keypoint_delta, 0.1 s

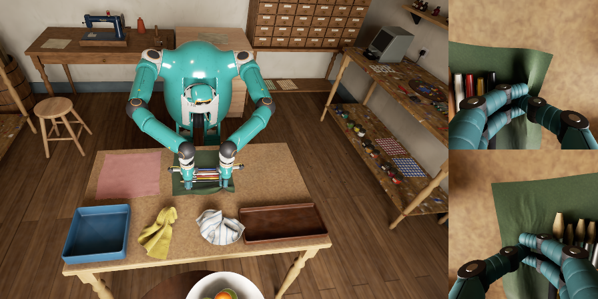R -98 972 763, 1 100 2, -13 -2 99, 0, tips 0 -1 142, 12 4 144, -12 3 144. L 63 973 783, -2 100 2, 14 2 -99, 0, tips 0 0 141, 12 -3 144, -12 -2 144. Base. Camera 1000, 5 69 72, 100 -7 0

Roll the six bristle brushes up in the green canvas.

R500495502500499500500499500t500512493i500491495m500489495 L499494502501499495500499504t500489494i500511495m500509495 B500500500
